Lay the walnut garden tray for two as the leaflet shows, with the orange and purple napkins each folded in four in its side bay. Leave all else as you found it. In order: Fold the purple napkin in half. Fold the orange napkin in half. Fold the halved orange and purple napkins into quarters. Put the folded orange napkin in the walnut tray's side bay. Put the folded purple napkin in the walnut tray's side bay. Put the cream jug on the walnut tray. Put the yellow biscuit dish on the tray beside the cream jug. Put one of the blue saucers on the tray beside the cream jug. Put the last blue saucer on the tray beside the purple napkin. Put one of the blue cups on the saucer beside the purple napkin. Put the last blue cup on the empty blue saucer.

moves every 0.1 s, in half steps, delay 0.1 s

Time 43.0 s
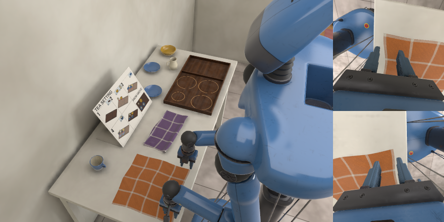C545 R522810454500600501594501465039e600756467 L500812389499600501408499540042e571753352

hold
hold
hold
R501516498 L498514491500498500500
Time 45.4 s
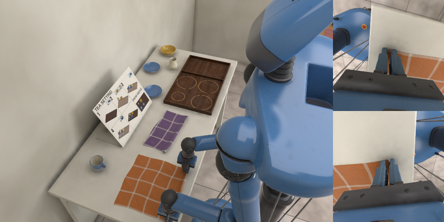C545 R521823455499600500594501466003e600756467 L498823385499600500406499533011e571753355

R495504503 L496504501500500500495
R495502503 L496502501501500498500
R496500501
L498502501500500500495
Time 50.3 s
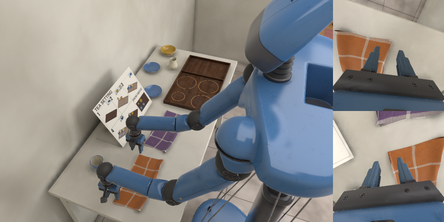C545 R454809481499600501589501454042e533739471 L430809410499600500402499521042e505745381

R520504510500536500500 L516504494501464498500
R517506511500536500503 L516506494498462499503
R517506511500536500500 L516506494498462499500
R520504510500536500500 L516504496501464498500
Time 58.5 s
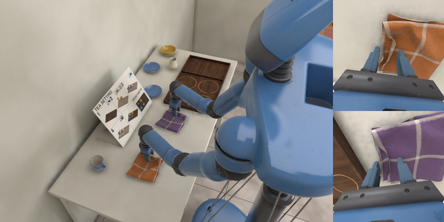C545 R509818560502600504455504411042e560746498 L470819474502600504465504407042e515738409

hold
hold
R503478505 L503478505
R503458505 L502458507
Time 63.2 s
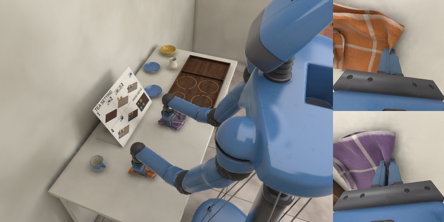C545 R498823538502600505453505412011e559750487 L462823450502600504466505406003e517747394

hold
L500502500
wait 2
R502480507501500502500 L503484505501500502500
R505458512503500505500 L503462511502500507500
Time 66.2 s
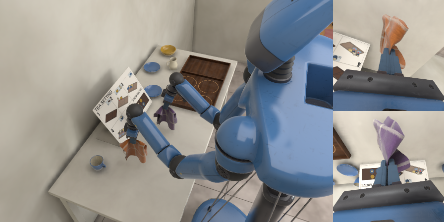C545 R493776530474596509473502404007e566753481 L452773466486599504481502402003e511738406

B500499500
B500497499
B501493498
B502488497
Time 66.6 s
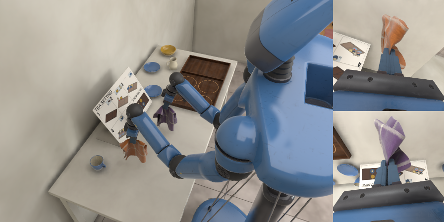C545 R493776531474596509473502404007e566753482 L453773467487599504481502402003e511738407

B502484497
B502479495
R501500502 B503475494
B504471493
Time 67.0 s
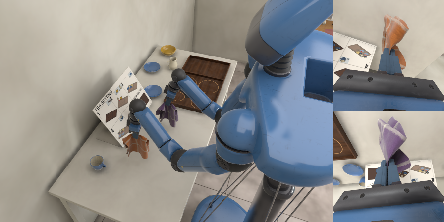C545 R497776542474596510472502404007e570753492 L456773478487599505479502402003e514738418

B504467492
B505463491
B505460491
B506456490
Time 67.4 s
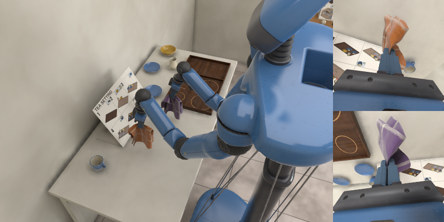C545 R504775557474596510470502405007e574753503 L461773494487599505477502403003e517738430

B506453489
B506450488
B506447487
B506444486
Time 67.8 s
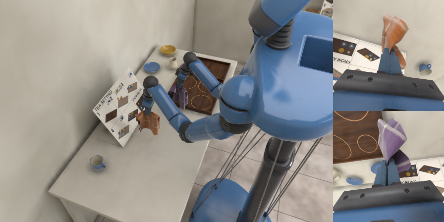C545 R516776584474596511466502406007e586753529 L471773523487599505473502404003e525738459

B507442486
B507440486
B508438485
B508437485
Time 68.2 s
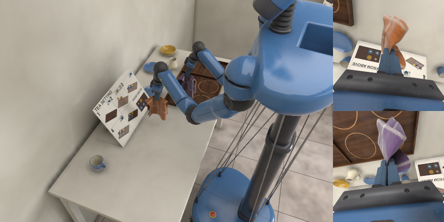C545 R532776613475596512462502408007e598753555 L484773554487599506469502405003e534738488

B508436485
B507435485
B507434484
B508434484
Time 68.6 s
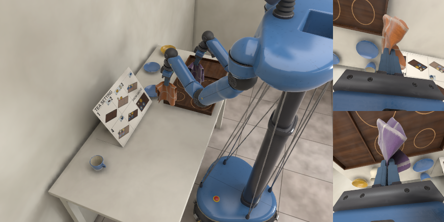C545 R549776643476596513457502410007e613753582 L498773587488599507464502407003e546738518

B508434484
B508435484
B508436485
B508437485
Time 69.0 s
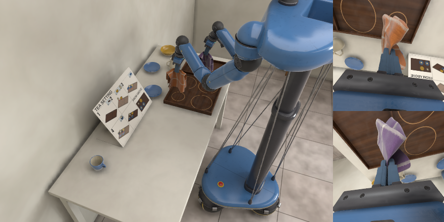C545 R569776673476596514453502412007e629753609 L515773620488599507460502408003e559738548

B507438485
B507440486
B507442486
B507444486
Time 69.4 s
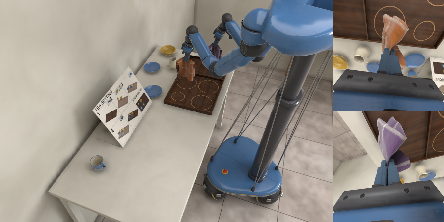C545 R585776697477596515450502414007e642753628 L530773645488599507456502410003e569738569

B506446487
B506449488
B506453489
B506456490
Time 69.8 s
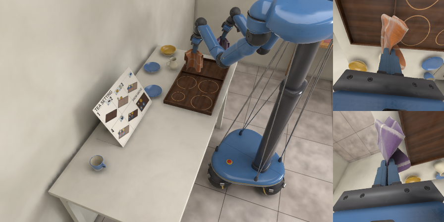C545 R603776720477596516446501416007e657753648 L546773670488599508453501412003e582738593

B505459490
B504463491
B504467492
B504471493
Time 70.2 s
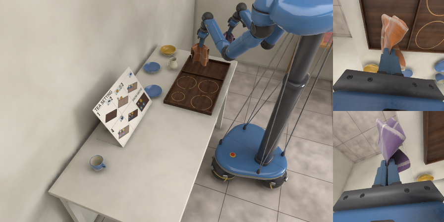C545 R618776738478596517443501418007e671753667 L559773690489599508450501413003e595738614

B503475494
B503479495
B502483496
B502488497
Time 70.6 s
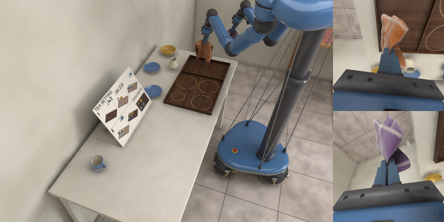C545 R625776746478596517442501418007e677753674 L566773699489599508449501414003e600738622

B501492498
hold
hold
hold
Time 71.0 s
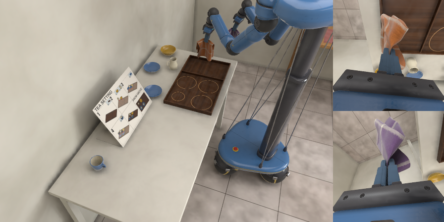C545 R628776748478596517442501419007e679753677 L568773702489599509448501414003e602738626

hold
hold
hold
hold
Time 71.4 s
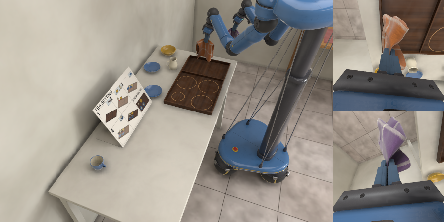C545 R627776748478596518442502419007e679753677 L567773702489599509448502414003e602738625

hold
hold
hold
hold
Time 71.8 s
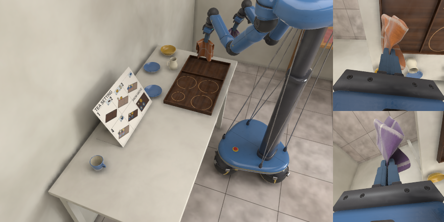C545 R628776748478596517442502419007e679753677 L568773702489599509448502414003e602738626

hold
hold
hold
hold
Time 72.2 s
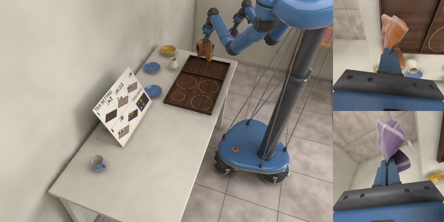C545 R628776748478596517442502419007e679753677 L568773702489599509448502414003e602738626

L489506509497494497500
L475512520494488492500
L464518531493484488500
L458522537493480488500
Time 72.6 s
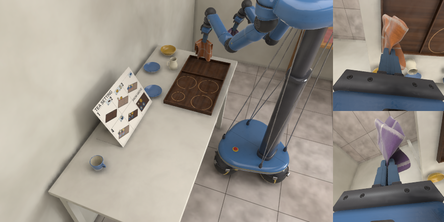C545 R628775748478596518442502419007e679753677 L563776706494600504455501411003e597732631

L461520532493482489500
L474514524497486491500
L486504511499492496500
hold
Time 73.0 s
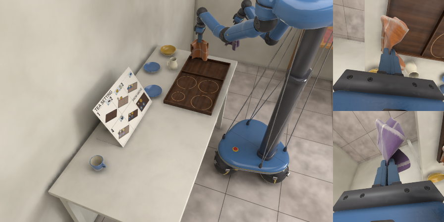C545 R627776748478596517442502419007e679753677 L556779711500600500465500406003e591722639

hold
hold
hold
hold
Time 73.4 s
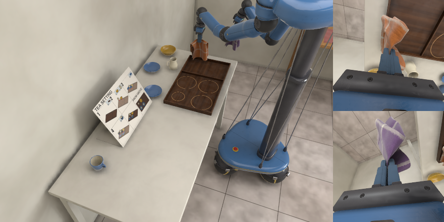C545 R628776748478596518442502419007e679753677 L557779711500600500465500406003e591722639

L501500502
hold
hold
hold
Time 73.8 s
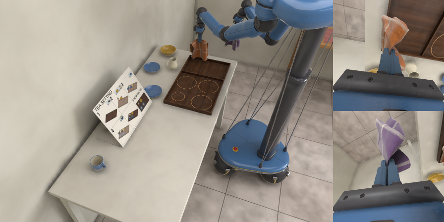C545 R628776748478596517442502419007e679753677 L557779712500600500465500406003e591722639

hold
hold
hold
hold
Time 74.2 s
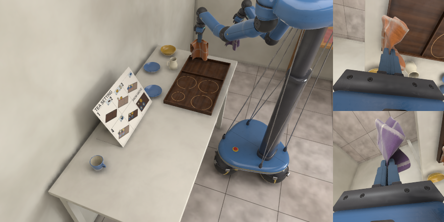C545 R628776748478596518442502419007e679753677 L557779712500600500465500406003e591722639

hold
hold
hold
hold
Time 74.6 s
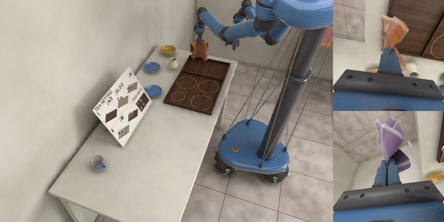C545 R628776748478596518442502419007e679753677 L557779712500600500465500406003e591722639

L501502498
L498518493
L496534486
L494548477
L492554472500502500500
